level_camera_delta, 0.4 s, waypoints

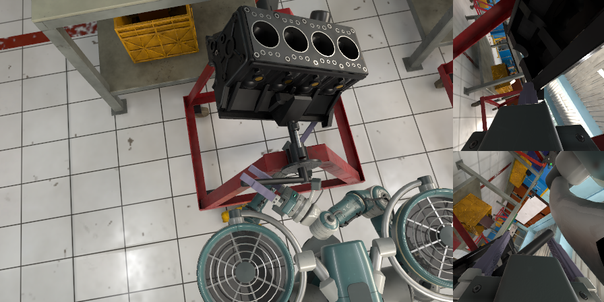R 8 904 212, -81 -7 58, -24 -86 -44, 80. L 232 1134 439, 57 -29 77, -7 -95 -31, 0. Camera 1690, -6 96 29, 100 6 0

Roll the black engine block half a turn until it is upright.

R498512501505495486500 L491503502523482522500
